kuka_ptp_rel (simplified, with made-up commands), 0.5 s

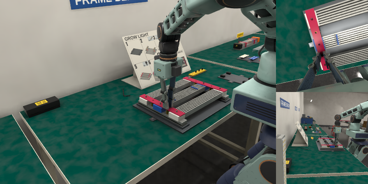R joints -95 62 -77 129 74 64 153, 331 211 878, -1 1 -100, 0 -100 -1, 17. Torso joints 371. Base. Camera -203 784 1302, 71 -56 -43, -64 -77 -5

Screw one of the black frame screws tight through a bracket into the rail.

PTP_REL {A1 0.64, A2 -3.81, A3 1.67, A4 0.05, A5 -2.65, A6 -3.29, A7 -34.11}
GRIP(18.0)
SET_torso({t1 1.0})
